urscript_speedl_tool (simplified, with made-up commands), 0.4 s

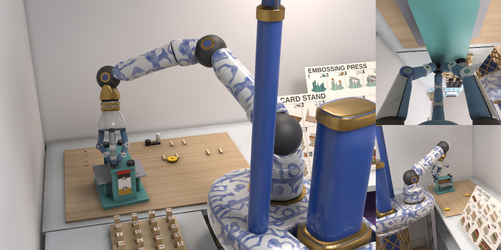R -237 762 1381, 5 92 -38, 92 -19 -34, 15, tips 0 -14 146, 12 7 146, -16 9 146. Base. Camera 935, 0 43 91, 100 1 0

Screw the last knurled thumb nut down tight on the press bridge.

speedl(in_tool([0.002, -0.002, 0.007, 0.00, 0.00, 0.00]), a=5)
rq_move(255)
set_thumb([-0.003, 0.000, 0.001])
set_index([0.000, 0.000, 0.000])
set_middle([0.000, 0.000, -0.003])
set_base([0.000, 0.000, 0.000])
